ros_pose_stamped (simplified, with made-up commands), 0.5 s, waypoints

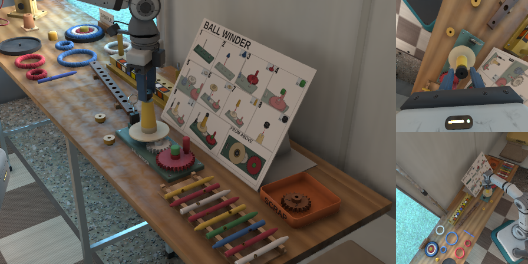R 568 44 154, -2 1 -100, 48 88 0, 39. Base. Camera 536 -1147 745, 11 85 -51, 99 -13 0
pose: {position: {x: 0.5685, y: 0.0437, z: 0.1539}, orientation: {x: -0.247, y: -0.969, z: -0.001, w: 0.008}}
gripper: {position: 0.0388}
base: {forward: 0.0000, left: 0.0000, turn_left: 0.000}

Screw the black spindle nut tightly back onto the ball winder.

pose: {position: {x: 0.5686, y: 0.0432, z: 0.1534}, orientation: {x: 0.297, y: -0.955, z: -0.005, w: 0.007}}
base: {forward: -0.0001, left: 0.0000, turn_left: 0.000}
